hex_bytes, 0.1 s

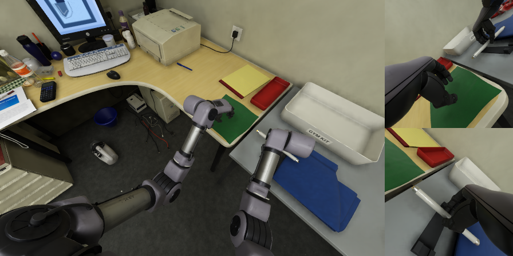R 405 625 290, 0 100 0, 64 0 77, 11, tips 15 32 124, 22 60 125, 5 57 125, -12 56 121, -30 54 110. L 159 574 409, 27 95 13, -86 30 -41, 32, tips 15 -23 124, 23 -70 125, 5 -70 125, -13 -71 122, -33 -71 109. Base. Camera 676, 0 85 52, 100 0 0

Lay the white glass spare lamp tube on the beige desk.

800800800800800800FFF800800800800800800800800800800800800800800800800800800800800800AA78008008008008008008008008008008008008008008008008667FC
